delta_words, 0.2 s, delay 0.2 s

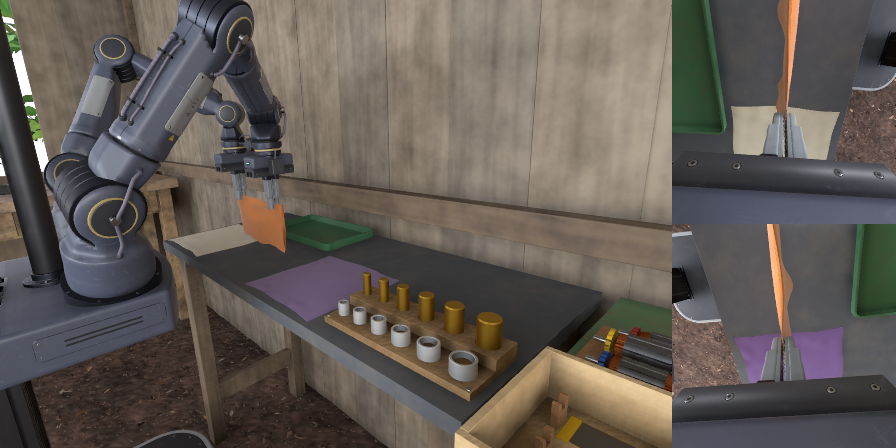R -168 197 960, 0 100 0, 79 0 62, 2. L -283 196 1104, 1 100 0, -79 0 -61, 2. Base. Camera 359, -2 26 97, 100 6 0

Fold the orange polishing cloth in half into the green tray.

R right 0 tipaway 0 close 2 L right 0 close 2 B500500500
